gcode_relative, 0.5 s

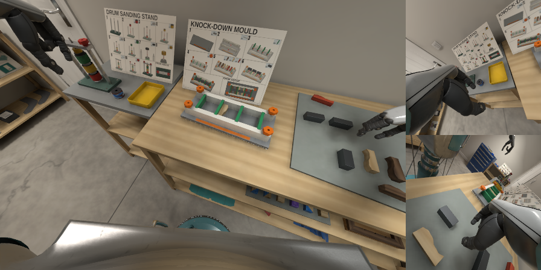R 458 -529 923, 1 1 -100, 11 99 1, 23, tips 15 20 124, 15 73 126, 6 43 74. L 466 363 1125, 1 0 -100, -97 -25 -1, 26, tips 15 -18 124, 15 -76 125, 6 -43 74. Base. Camera 164 5 1290, 57 4 -82, 7 -100 0

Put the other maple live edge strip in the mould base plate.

T1 G91 G1 X0.0 Y0.0 Z0.0 A0.0 B0.0 C0.0 S23.2
T2 G91 G1 X0.0 Y0.0 Z0.0 A0.0 B0.0 C0.0 S26.0
M100 (base) 25.9 22.8 -5.1
